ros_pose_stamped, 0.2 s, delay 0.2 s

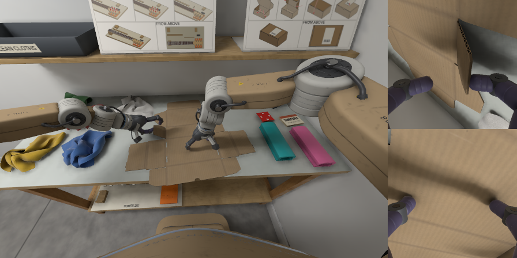R 444 -43 818, 22 12 -97, -45 89 1, 87, tips 0 -52 146, 0 52 146. L 528 150 848, 44 -57 -69, -8 75 -66, 36, tips 0 25 130, 0 -28 131. Base. Head -3 49. Camera 102 -1 1310, 66 -3 -75, -5 -100 0
right_pose: {position: {x: 0.4443, y: -0.0429, z: 0.8181}, orientation: {x: -0.232, y: 0.965, z: 0.031, w: 0.120}}
right_gripper: {position: 0.0874}
right_thumb: {thumb_x: 0.0000, thumb_y: -0.0516, thumb_z: 0.1458}
right_index: {index_x: 0.0000, index_y: 0.0523, index_z: 0.1460}
left_pose: {position: {x: 0.5282, y: 0.1499, z: 0.8479}, orientation: {x: -0.119, y: 0.913, z: -0.337, w: 0.198}}
left_gripper: {position: 0.0365}
left_thumb: {thumb_x: 0.0000, thumb_y: 0.0247, thumb_z: 0.1303}
left_index: {index_x: 0.0000, index_y: -0.0284, index_z: 0.1309}
base: {forward: 0.0000, left: 0.0000, turn_left: 0.000}
head: {pan: -0.051, tilt: 0.852}

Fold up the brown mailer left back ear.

right_pose: {position: {x: 0.4435, y: -0.0443, z: 0.8082}, orientation: {x: -0.234, y: 0.965, z: 0.034, w: 0.116}}
right_gripper: {position: 0.0860}
right_thumb: {thumb_x: 0.0000, thumb_y: -0.0505, thumb_z: 0.1467}
right_index: {index_x: 0.0000, index_y: 0.0515, index_z: 0.1470}
left_pose: {position: {x: 0.5317, y: 0.1159, z: 0.8569}, orientation: {x: -0.105, y: 0.942, z: -0.253, w: 0.196}}
left_gripper: {position: 0.0258}
left_thumb: {thumb_x: 0.0000, thumb_y: 0.0211, thumb_z: 0.1278}
left_index: {index_x: 0.0000, index_y: -0.0188, index_z: 0.1274}
base: {forward: 0.0000, left: 0.0000, turn_left: 0.001}
